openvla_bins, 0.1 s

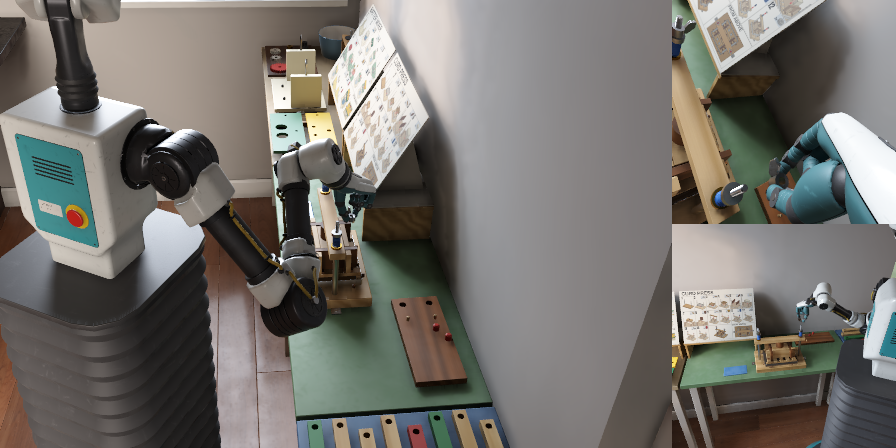R 33 -21 1663, 0 82 58, 71 -41 58, 3, tips 15 34 124, 16 60 125, 6 45 63, -10 43 56, -22 42 50. Base. Camera 1195, 3 -82 -57

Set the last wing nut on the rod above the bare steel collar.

123 127 129 128 123 124 0 128 128 128 128 128 128 128 128 128 128 128 128 128 128 128 128 128 128
